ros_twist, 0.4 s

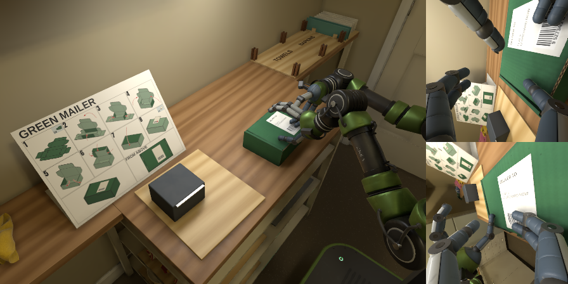R 506 -34 115, 18 82 -54, -7 -54 -84, 55, tips 0 -39 145, 12 34 147, -12 33 147. L 516 52 134, 91 3 -42, -42 -2 -91, 92, tips 0 55 146, 12 -54 146, -12 -54 147. Base. Camera 191 731 720, 49 -55 -68, -74 -67 1

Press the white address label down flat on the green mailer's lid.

right_twist: {linear: {x: 0.071, y: -0.012, z: 0.003}, angular: {x: -0.14, y: 0.01, z: 0.11}}
right_gripper: {position: 0.073}
right_thumb: {thumb_x: 0.000, thumb_y: 0.000, thumb_z: 0.000}
right_index: {index_x: 0.000, index_y: 0.008, index_z: -0.002}
right_middle: {middle_x: 0.000, middle_y: 0.005, middle_z: -0.002}
left_twist: {linear: {x: 0.000, y: 0.000, z: 0.002}, angular: {x: 0.01, y: 0.00, z: 0.00}}
left_gripper: {position: 0.123}
left_thumb: {thumb_x: 0.000, thumb_y: 0.000, thumb_z: 0.000}
left_index: {index_x: 0.000, index_y: 0.000, index_z: 0.000}
left_middle: {middle_x: 0.000, middle_y: 0.000, middle_z: 0.000}
cmd_vel: {linear: {x: 0.000, y: 0.000}, angular: {z: 0.000}}
